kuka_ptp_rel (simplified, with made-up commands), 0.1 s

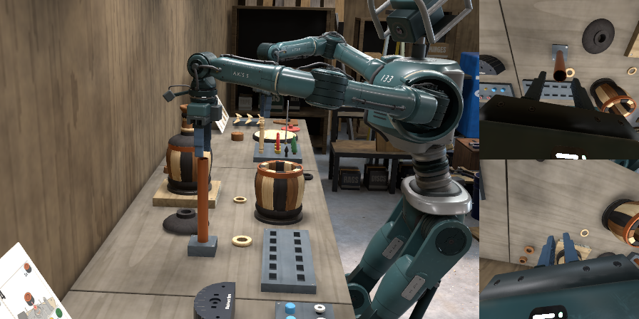R joints 120 51 -115 101 -72 84 15, 465 -254 265, 3 3 -100, -51 86 1, 17. L joints 104 33 -98 52 99 -96 -170, 602 302 278, 0 1 -100, -16 -99 -1, 50. Torso joints 414. Base. Camera 416 1632 634, 7 -96 -27, -100 -8 2

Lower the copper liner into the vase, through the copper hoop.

R: PTP_REL {A1 -0.35, A2 0.50, A3 -0.18, A4 0.08, A5 -0.43, A6 -0.30, A7 -0.38}
L: PTP_REL {A1 0.03, A2 0.01, A3 0.00, A4 0.10, A5 -0.01, A6 -0.01, A7 0.09}
